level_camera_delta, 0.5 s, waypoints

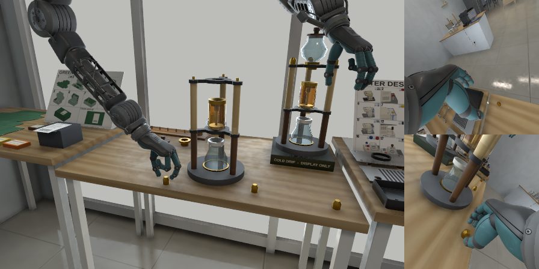R -113 369 717, 6 100 -2, 95 -6 -30, 34, tips 15 22 124, 24 72 126, 6 71 126, -10 40 66. L 362 72 646, -1 100 0, -45 0 89, 69, tips 15 -5 125, 24 -89 126, 6 -89 125, -10 -40 66. Base. Camera 1146, 0 32 95, 100 -1 0

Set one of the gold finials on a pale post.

R501518500500500500482t500509500i500489500m500490500r500500499 L500500500500500500501t500500500i500500500m500499500r500500500 B500500500
